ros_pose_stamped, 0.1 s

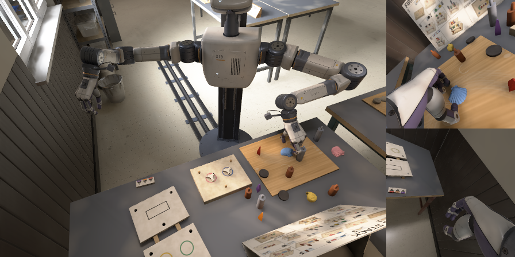R 540 -531 278, 0 0 -100, 98 -21 0, 18, tips 15 30 124, 24 63 125, 7 64 125, -10 41 66, -22 39 60. L 438 317 42, -2 -1 -100, -82 -58 2, 35, tips 15 -12 111, 15 -81 112, 6 -44 74, -10 -40 66, -21 -40 59. Base. Camera 1166 91 878, -67 -21 -71, -21 97 -8
right_pose: {position: {x: 0.5400, y: -0.5308, z: 0.2781}, orientation: {x: 0.777, y: 0.630, z: -0.002, w: 0.000}}
right_gripper: {position: 0.0183}
right_thumb: {thumb_x: 0.0149, thumb_y: 0.0302, thumb_z: 0.1243}
right_index: {index_x: 0.0238, index_y: 0.0633, index_z: 0.1253}
right_middle: {middle_x: 0.0066, middle_y: 0.0636, middle_z: 0.1250}
right_ring: {ring_x: -0.0102, ring_y: 0.0406, ring_z: 0.0662}
right_little: {little_x: -0.0217, little_y: 0.0390, little_z: 0.0596}
left_pose: {position: {x: 0.4378, y: 0.3174, z: 0.0422}, orientation: {x: 0.887, y: -0.461, z: -0.006, w: 0.009}}
left_gripper: {position: 0.0351}
left_thumb: {thumb_x: 0.0151, thumb_y: -0.0123, thumb_z: 0.1110}
left_index: {index_x: 0.0153, index_y: -0.0810, index_z: 0.1116}
left_middle: {middle_x: 0.0063, middle_y: -0.0438, middle_z: 0.0740}
left_ring: {ring_x: -0.0100, ring_y: -0.0404, ring_z: 0.0660}
left_little: {little_x: -0.0211, little_y: -0.0395, little_z: 0.0592}
base: {forward: 0.0000, left: 0.0000, turn_left: 0.000}

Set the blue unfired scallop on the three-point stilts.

right_pose: {position: {x: 0.5399, y: -0.5305, z: 0.2783}, orientation: {x: 0.777, y: 0.630, z: -0.002, w: 0.000}}
right_gripper: {position: 0.0181}
right_thumb: {thumb_x: 0.0149, thumb_y: 0.0297, thumb_z: 0.1242}
right_index: {index_x: 0.0238, index_y: 0.0639, index_z: 0.1250}
right_middle: {middle_x: 0.0066, middle_y: 0.0642, middle_z: 0.1250}
right_ring: {ring_x: -0.0102, ring_y: 0.0409, ring_z: 0.0657}
right_little: {little_x: -0.0214, little_y: 0.0389, little_z: 0.0597}
left_pose: {position: {x: 0.4388, y: 0.3173, z: 0.0295}, orientation: {x: 0.885, y: -0.465, z: -0.006, w: 0.008}}
left_thumb: {thumb_x: 0.0152, thumb_y: -0.0122, thumb_z: 0.1104}
left_index: {index_x: 0.0153, index_y: -0.0811, index_z: 0.1116}
left_middle: {middle_x: 0.0063, middle_y: -0.0438, middle_z: 0.0739}
left_ring: {ring_x: -0.0101, ring_y: -0.0406, ring_z: 0.0660}
left_little: {little_x: -0.0208, little_y: -0.0395, little_z: 0.0593}
